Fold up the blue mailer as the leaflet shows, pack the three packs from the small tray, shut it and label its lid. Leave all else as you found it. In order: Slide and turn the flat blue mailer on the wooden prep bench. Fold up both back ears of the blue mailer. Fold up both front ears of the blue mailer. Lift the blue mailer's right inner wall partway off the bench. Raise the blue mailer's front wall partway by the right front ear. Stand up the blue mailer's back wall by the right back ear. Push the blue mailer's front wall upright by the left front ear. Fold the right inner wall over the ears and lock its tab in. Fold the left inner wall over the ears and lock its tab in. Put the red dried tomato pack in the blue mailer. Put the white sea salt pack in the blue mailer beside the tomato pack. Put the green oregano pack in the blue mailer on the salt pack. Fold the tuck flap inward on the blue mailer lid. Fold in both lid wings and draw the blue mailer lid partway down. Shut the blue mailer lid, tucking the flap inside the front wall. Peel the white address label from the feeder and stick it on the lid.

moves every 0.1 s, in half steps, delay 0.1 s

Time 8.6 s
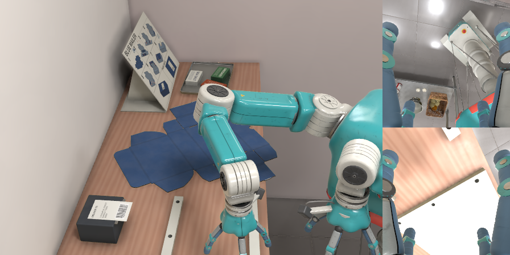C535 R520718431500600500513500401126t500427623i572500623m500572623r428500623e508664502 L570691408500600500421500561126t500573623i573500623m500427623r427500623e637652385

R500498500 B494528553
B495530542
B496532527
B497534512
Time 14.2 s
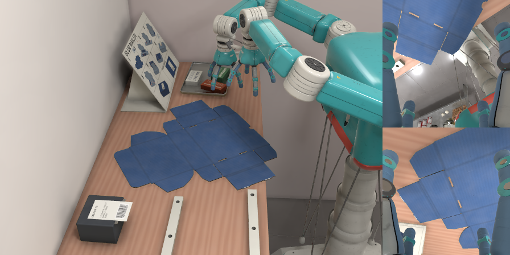C535 R523718637500600500432500427126t500427623i572500623m500572623r428500623e572664693 L538691584500600500496500600126t500573623i573500623m500427623r427500623e560652519

B518465477
B515463485
B511462493
B506460502
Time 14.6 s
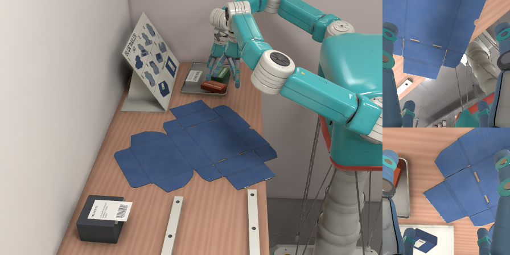C535 R522718651500600500423500436126t500427623i572500623m500572623r428500623e577664699 L529691596500600500509500600126t500573623i573500623m500427623r427500623e545652527

R504496499 L505496497 B502459511
hold
R501496496
hold
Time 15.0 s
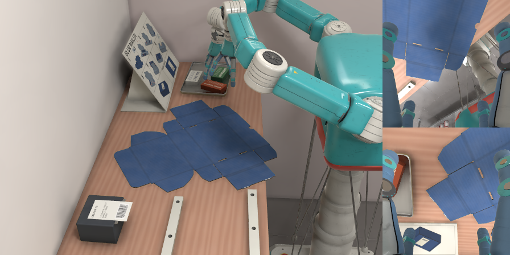C535 R518718647500600500425500434126t500427623i572500623m500572623r428500623e571664697 L528691592500600500506500600126t500573623i573500623m500427623r427500623e546652524

hold
hold
R504496499
hold
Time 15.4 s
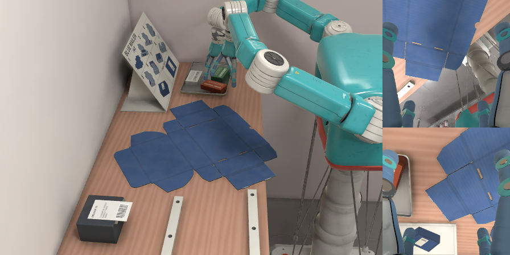C535 R521718650500600500423500436126t500427623i572500623m500572623r428500623e575664698 L529691595500600500508500600126t500573623i573500623m500427623r427500623e545652526

hold
hold
hold
B500500499
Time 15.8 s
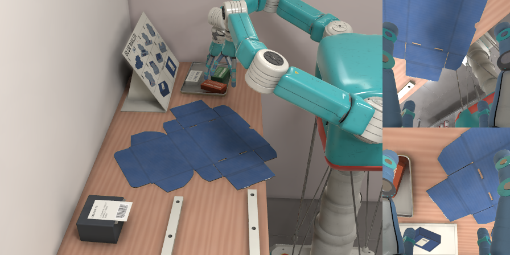C535 R520718650500600500423500436126t500427623i572500623m500572623r428500623e574664698 L528691595500600500508500600126t500573623i573500623m500427623r427500623e545652526

L507498502502500499500
R503496503 L511500510505500497500
L510500514511498493500e498502494
L515502517516496490500e496500493
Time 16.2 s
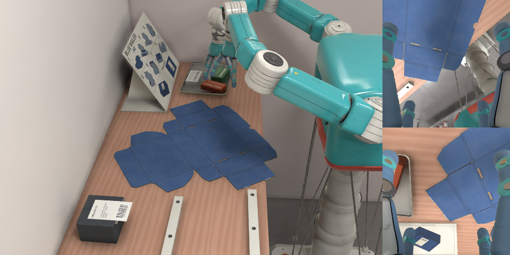C535 R520718650500600500423500436126t500427623i572500623m500572623r428500623e574664698 L529691596501600502508498600126t500573623i573500623m500427623r427500623e545653526

L520502520519494487500e495502487
L525500526522492482500e494504485
L531496531526488479500e494504483
L533492533528484474500e493506479
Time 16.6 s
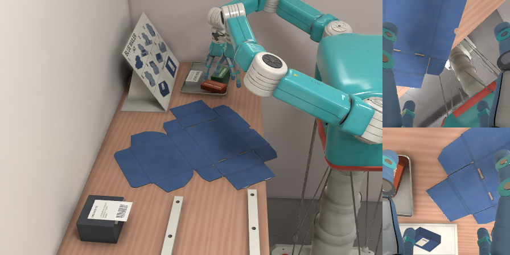C535 R521718650500600500423500436126t500427623i572500623m500572623r428500623e575664698 L534692602513597518502481598126t500573623i573500623m500427623r427500623e544653522

R501498498 L538486536531482469500e493504475
L541476539534480464500e493506473
L543464540535476460500e492506471
L543454540535470452500e492506471
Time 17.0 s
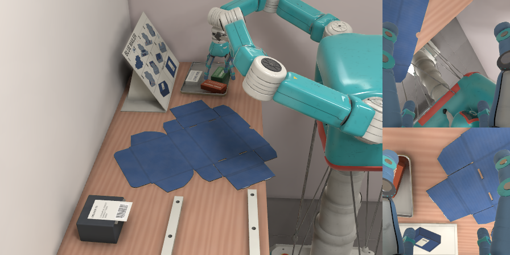C535 R521718650500600500423500436126t500427623i572500623m500572623r428500623e575664698 L542688611531584544481460590126t500573623i573500623m500427623r427500623e542654517

L541440539535466445500e494504469
L532430537534462440500e495504466
L523420533532458432500e495502466
L509416527528454425500e497500466
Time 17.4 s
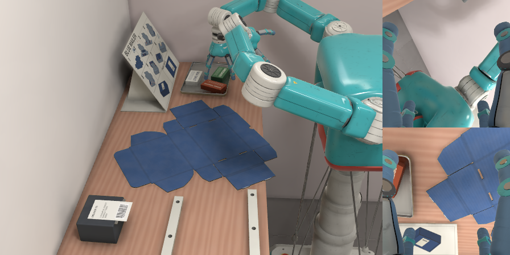C535 R521718650500600500423500436126t500427623i572500623m500572623r428500623e575664698 L550674620544553573440457567126t500573623i573500623m500427623r427500623e541654510

L493416520523452420500e499500465
L474422513520450416500e499500465
L456434505515448414500e499502465
L436452494509444409500e501502463
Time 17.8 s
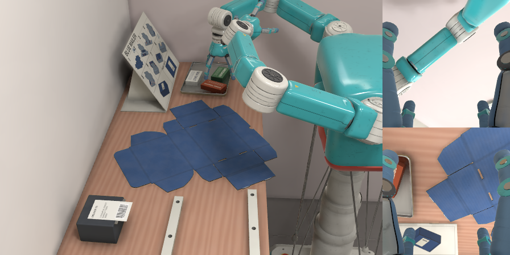C535 R521718650500600500423500436126t500427623i572500623m500572623r428500623e575664698 L548658624536518592408490538126t500573623i573500623m500427623r427500623e541654504

L424472485505442408500e503500462
L417496476501442409500
L416524464497440410500
L421550450492440411500e505502464
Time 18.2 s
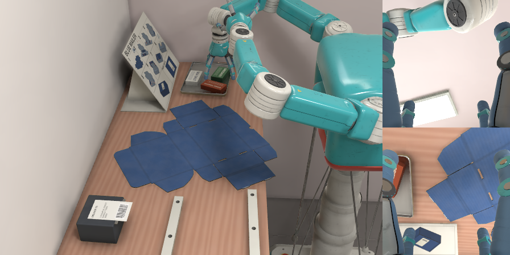C535 R521718650500600500423500436126t500427623i572500623m500572623r428500623e575664698 L528653620493501600421561494126t500573623i573500623m500427623r427500623e542653494

L431570439488440412500e505504464
L444590428482440414500e506504466
L463602419479440419500
L483608409476442424500
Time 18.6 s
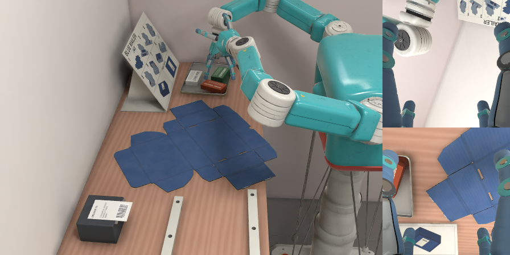C535 R521718650500600500423500436126t500427623i572500623m500572623r428500623e575664698 L513671606458528586484591463126t500573623i573500623m500427623r427500623e544654487

L502608402471444429500
L519602398469448436500e509498473
L535594396466452441500e506506476
L547586395465454445500
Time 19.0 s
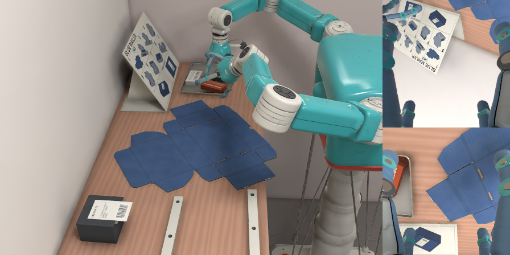C535 R521718650500600500423500436126t500427623i572500623m500572623r428500623e575664698 L514695584453567557547574452126t500573623i573500623m500427623r427500623e546654480

L555570399465458451500
L558556406464466458500
L559544410466470463500e506502484
L556532420469474469500e504506484
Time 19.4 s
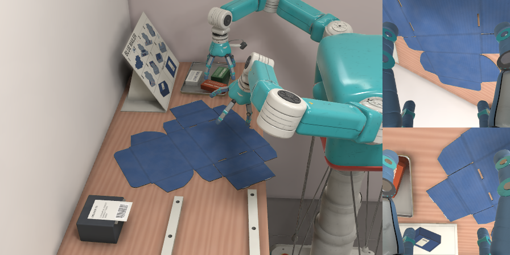C535 R521718650500600500423500436126t500427623i572500623m500572623r428500623e575664698 L525709564467590528578543456126t500573623i573500623m500427623r427500623e547653477

L550522431473478474500e505502486
L545516443476482477500e504500491
L539510453479486483500e502500493
L530504465484490488500
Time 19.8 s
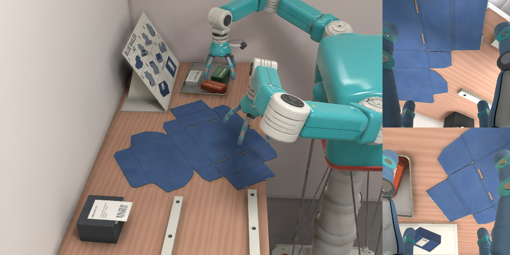C535 R521718650500600500423500436126t500427623i572500623m500572623r428500623e575664698 L538716546485599502593515465126t500573623i573500623m500427623r427500623e549654473

L519502477489494490500
L510500489
L503498497
hold
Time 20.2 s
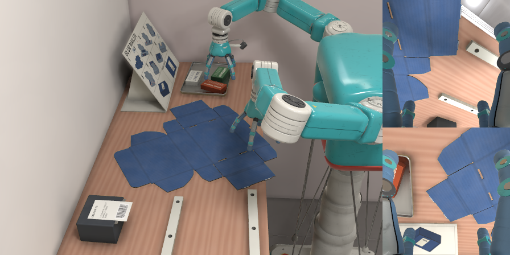C535 R521718650500600500423500436126t500427623i572500623m500572623r428500623e575664698 L541717542491599495594507468126t500573623i573500623m500427623r427500623e549654473

hold
hold
hold
hold
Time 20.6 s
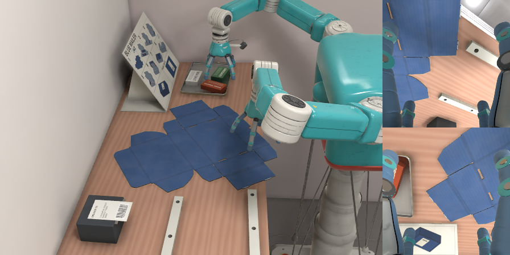C535 R521718650500600500423500436126t500427623i572500623m500572623r428500623e575664698 L541717542491599495594507468126t500573623i573500623m500427623r427500623e549654473

L504496501
hold
L502496499
L502496499
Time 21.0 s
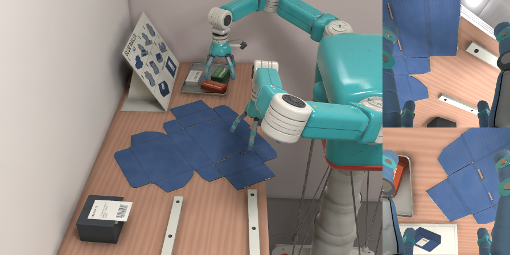C535 R521718650500600500423500436126t500427623i572500623m500572623r428500623e575664698 L541717542491599495594507468126t500573623i573500623m500427623r427500623e549653473

hold
R488502501501494502500t500507500i494500500m500494500r506500500 L502504499t500493500i493500500m500507500r507500500
R455516503499480504500t500512500i488500500m500488500r512500500 L497520497t500488500i488500500m500512500r512500500
R424530503500468506500t500511500i489500500m500489500r511500500 L493532496t500489500i489500500m500511500r511500500
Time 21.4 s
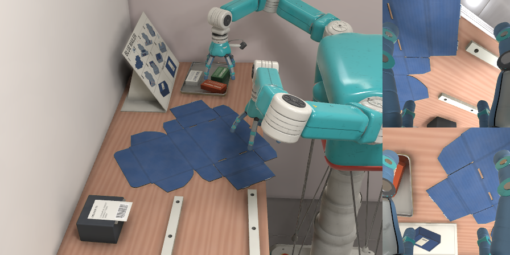C535 R520718650500600500424500435126t500429623i571500624m500571624r429500624e574664698 L541717542491599495594508468126t500571623i571500623m500429623r429500623e549654473

R412536504500464506500t500504501i492500502m500492502r508500502 L493538496t500496501i492500502m500508502r508500502
R414534504498464507500t500496500i500500499m500500499r500500499 L495538495t500504500i500500499m500500499r500500499
R419532505498464509500t500499499i499500499m500499499r501500499 L495536495t500501499i499500499m500501499r501500499
R417532505501464510500t500502499 L495536497t500498499
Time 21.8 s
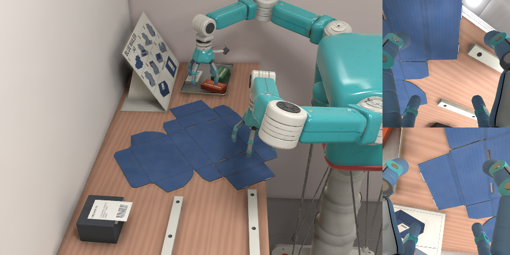C535 R502726651496600498443496418109t500437624i560500624m500560624r440500624e565671690 L540725541491599495594507468109t500563624i560500624m500440624r440500624e547658472

R415534506500464508500t500504500i497500500m500497500r503500500 L493536496t500496500i497500500m500503500r503500500
R431528503500470506500t500515501i478500500m500478500r522500500 L495530495t500485501i478500500m500522500r522500500
R463514501499482504500t500502500i501500500m500501500r499500500 L499516498t500498500i501500500m500499500r499500500
Ri505500499m500505499r495500499 Li505500500m500495500r495500500
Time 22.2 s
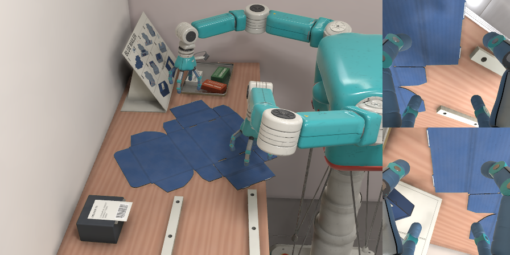C535 R483734652492600496468493406089t500446624i549500624m500549624r451500624e556679677 L538734540491599495594507468090t500554624i549500624m500451624r451500624e546664472

R502496501501500502500t500494499
hold
R502500501500496500500t500507500i493500500m500493500r507500500 L502500499500506500500t500493499i494500499m500506499r506500499
R507504502496482499500t500516500i487500500m500487500r513500500 L504504501502518501500t500484500i490500500m500510500r510500500
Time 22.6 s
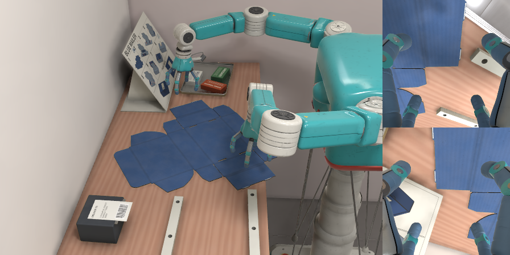C535 R482734652491599495469493405103t500441623i558500623m500558623r442500623e556679677 L538734540491599495594507467103t500558623i558500624m500442624r442500624e546664472

R509510504493472498500t500514500i487500500m500487500r513500500e502504508 L508510500507530502500t500487500i489500500m500511500r511500500
R512514505493468498500t500507500i488500500m500488500r512500500 L508512500507534504500i488500500m500512500r512500500
R511512503493466498500t500502500i489500500m500489500r511500500 L508512498507534504500i489500500m500511500r511500500
R509514504493466496500t500502500i495500500m500495500r505500500 L508512500507534504500t500498500i490500500m500510500r510500500
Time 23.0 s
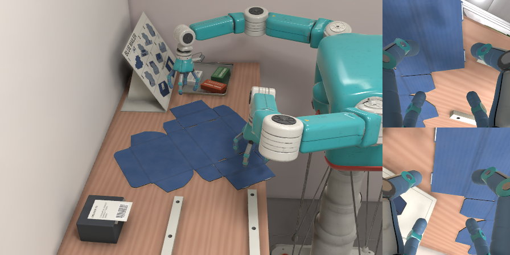C535 R484737653494599489489489401074t500456623i543500623m500543623r457500623e557681679 L539737540488599502585511448076t500544623i544500623m500456623r455500623e547666468

R509514504493468496500t500505500i495500500m500495500r505500500 L508512500507534504500t500496500i495500500m500505500r505500500
R511514501493468498500 L508512500509534502500t500496500i497500500m500503500r503500500
R511512503493466498500t500505500i498500500m500498500r502500500 L506512500509534502500t500495500e510508481
R509514504493466498500t500504499i494500499m500494499r506500499 L508512500507534504500t500498500i496500499m500504499r504500499
